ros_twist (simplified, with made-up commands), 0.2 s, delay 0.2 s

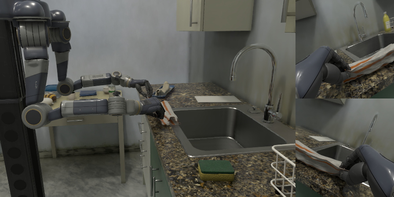R 554 -168 966, 45 48 -75, 81 12 57, 0, tips 16 36 123, 21 47 124, 5 44 124, -13 48 122, -28 49 109. L 558 137 969, 45 -48 -75, -81 13 -57, 0, tips 14 -37 125, 23 -48 125, 4 -47 125, -13 -47 122, -28 -49 109. Base. Camera 381 -1194 1334, 12 95 -27, 99 -13 -1

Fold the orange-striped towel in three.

right_twist: {linear: {x: 0.053, y: 0.003, z: 0.020}, angular: {x: 0.12, y: 0.17, z: 0.16}}
right_gripper: {position: 0.000}
right_thumb: {thumb_x: 0.000, thumb_y: 0.000, thumb_z: 0.000}
right_index: {index_x: 0.000, index_y: 0.000, index_z: 0.000}
right_middle: {middle_x: 0.000, middle_y: 0.000, middle_z: 0.000}
right_ring: {ring_x: 0.000, ring_y: 0.000, ring_z: 0.000}
right_little: {little_x: 0.000, little_y: 0.000, little_z: 0.000}
left_twist: {linear: {x: 0.054, y: 0.003, z: 0.018}, angular: {x: -0.10, y: 0.15, z: -0.20}}
left_gripper: {position: 0.000}
left_thumb: {thumb_x: 0.003, thumb_y: -0.016, thumb_z: -0.007}
left_index: {index_x: 0.000, index_y: 0.000, index_z: 0.000}
left_middle: {middle_x: 0.000, middle_y: 0.000, middle_z: 0.000}
left_ring: {ring_x: 0.000, ring_y: 0.000, ring_z: 0.000}
left_little: {little_x: 0.000, little_y: 0.000, little_z: 0.000}
cmd_vel: {linear: {x: 0.000, y: 0.000}, angular: {z: 0.00}}
